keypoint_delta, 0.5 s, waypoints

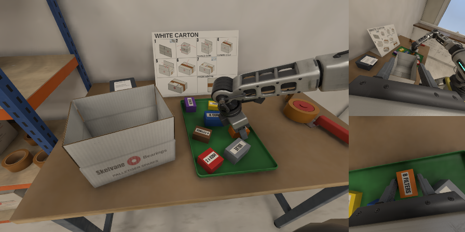R 242 402 380, 50 86 8, 16 0 -99, 55. L -336 34 228, 85 31 43, 45 1 -89, 63. Base. Head -20 41. Camera 427, 0 66 75, 100 0 0

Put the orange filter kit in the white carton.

R500500499504500477496501524 L500500500 B500500500 E501500
